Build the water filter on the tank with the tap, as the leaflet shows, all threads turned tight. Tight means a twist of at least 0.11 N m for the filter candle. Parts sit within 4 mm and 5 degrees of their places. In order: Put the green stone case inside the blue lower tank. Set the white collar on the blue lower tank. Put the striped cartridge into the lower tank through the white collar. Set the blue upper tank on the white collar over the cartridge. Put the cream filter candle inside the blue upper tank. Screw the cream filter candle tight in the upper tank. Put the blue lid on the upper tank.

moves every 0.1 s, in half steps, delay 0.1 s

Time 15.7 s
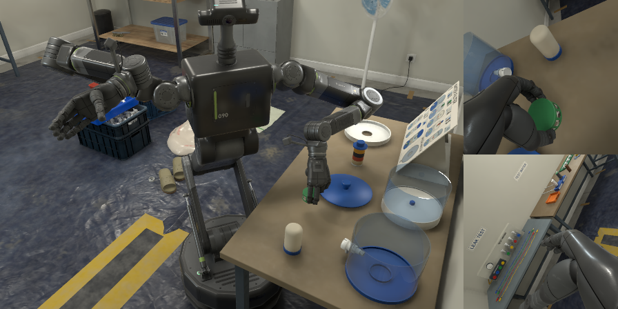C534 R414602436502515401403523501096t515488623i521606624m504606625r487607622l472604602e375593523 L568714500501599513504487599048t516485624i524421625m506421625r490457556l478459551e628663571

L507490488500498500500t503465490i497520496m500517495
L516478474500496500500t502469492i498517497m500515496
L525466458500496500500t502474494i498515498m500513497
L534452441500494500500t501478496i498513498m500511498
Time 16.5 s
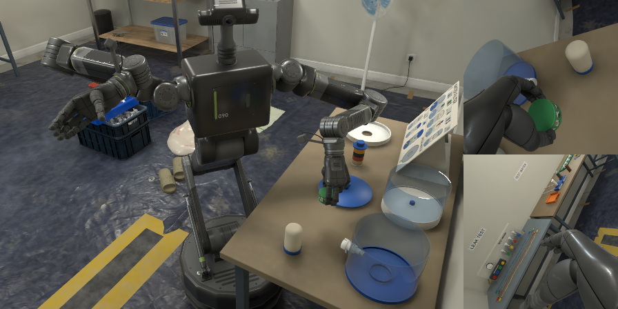C534 R414602435502515401403523501096t515488623i521606624m504606625r487607622l472604602e375593523 L580697480499599513496487599049t515485624i524421625m506421625r490457556l478459551e628660559

L547434420498492499500t503464490i498520496m500517495
L547440420498490499500t503460488i498522496m500519495
L549446417500490500500
L551458411500490500500t503462489i498521496m500518495
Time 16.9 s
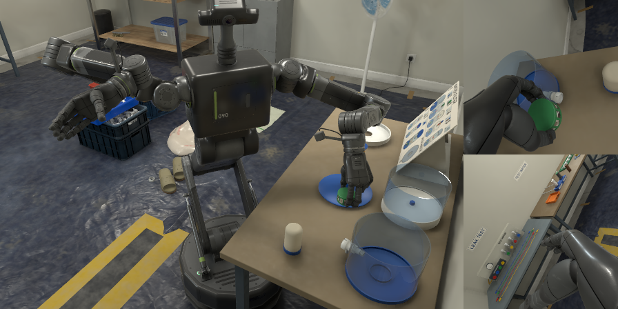C534 R414602435502515401403523501096t515488623i521606624m504606625r487607622l472604602e375593523 L588686465499599512491488599048t515485624i524422626m506422625r490457556l478459551e627659549

L555474408498490499500t503466491i498519496m500516496
L557490409498490499500t502471493i498516497m500513496
L558498405498490499500t502476495i498514497m500511497
L553504412498490499500t501479496i498512498m500510498
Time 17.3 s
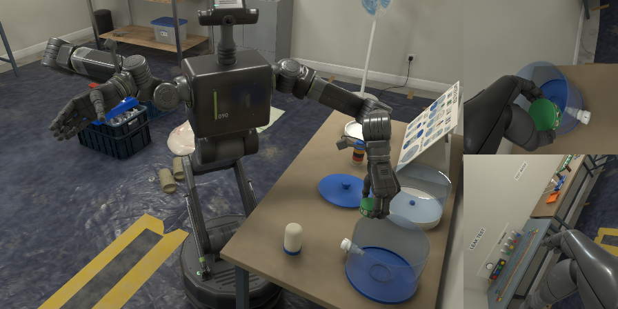C534 R414602435502515401403523501096t515488623i521606624m504606625r487607622l472604602e375593523 L599682446497599512484487598048t515485624i524422626m506421625r490457556l478459551e623656536

L547510422498492499500t501480497i499511498m501509498
L536512442496494498500
L525514463497494497500t502475495i498514498m500511497
L514510482t502469492i498516497m500514496
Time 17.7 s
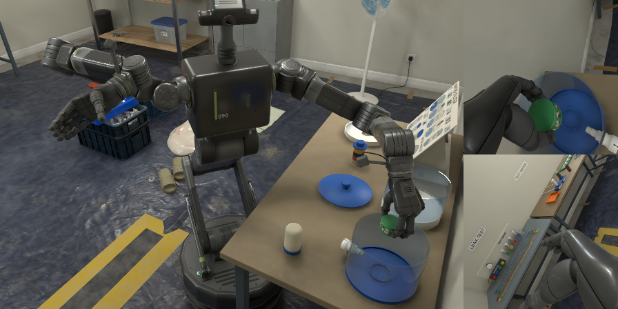C534 R414602435502515401403523501096t515488623i521606624m504606625r487607622l472604602e375593523 L608684430497599512478488597049t515486624i524422625m506421625r490457556l478459551e616654523

Lt503465491i498518497m500516496
Lt503463490i498520496m500517495
hold
Lt503466491i497519496m500516496
